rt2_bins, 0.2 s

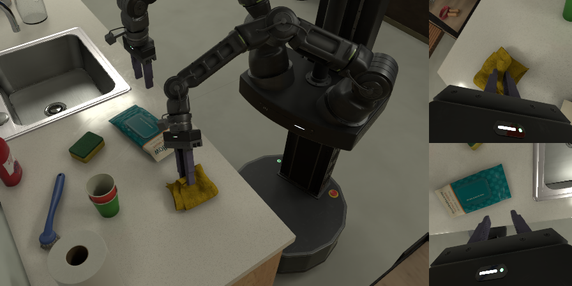R 425 -396 139, 2 -1 -100, -17 -99 1, 52. L 576 -69 35, 42 50 -76, 12 -86 -50, 16. Camera 1019 411 917, -51 -43 -74, -65 76 0

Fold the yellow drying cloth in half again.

0 128 128 128 128 128 128 134 127 130 129 128 128 128 154
